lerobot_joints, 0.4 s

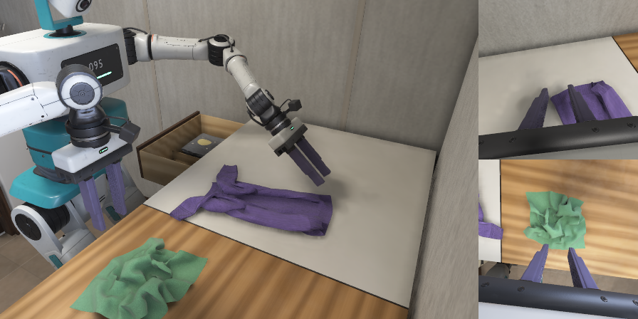R joints 97 64 -82 114 -81 102 58, 399 -299 972, 0 0 -100, -12 -99 0, 43. L joints 89 26 -104 74 -131 45 64, 735 132 886, 73 -9 -67, -12 -99 0, 43. Torso joints 321. Base. Camera 841 -700 1417, -33 79 -51, 92 38 -1
{"right_j1.pos": 96.7, "right_j2.pos": 64.5, "right_j3.pos": -81.6, "right_j4.pos": 114.2, "right_j5.pos": -81.3, "right_j6.pos": 102.2, "right_j7.pos": 58.0, "right_grip.pos": 34, "left_j1.pos": 88.7, "left_j2.pos": 25.9, "left_j3.pos": -104.1, "left_j4.pos": 74.5, "left_j5.pos": -130.8, "left_j6.pos": 45.1, "left_j7.pos": 64.5, "left_grip.pos": 34, "t1.pos": 321.0, "forward.pos": 0.0, "left.pos": 0.0, "turn_left.pos": 0.0}

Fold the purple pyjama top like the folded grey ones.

{"right_j1.pos": 96.7, "right_j2.pos": 64.5, "right_j3.pos": -81.6, "right_j4.pos": 114.2, "right_j5.pos": -81.3, "right_j6.pos": 102.2, "right_j7.pos": 58.0, "right_grip.pos": 34, "left_j1.pos": 86.1, "left_j2.pos": 25.9, "left_j3.pos": -104.2, "left_j4.pos": 72.2, "left_j5.pos": -134.0, "left_j6.pos": 42.1, "left_j7.pos": 65.6, "left_grip.pos": 31, "t1.pos": 320.9, "forward.pos": -0.2, "left.pos": 0.0, "turn_left.pos": 0.0}
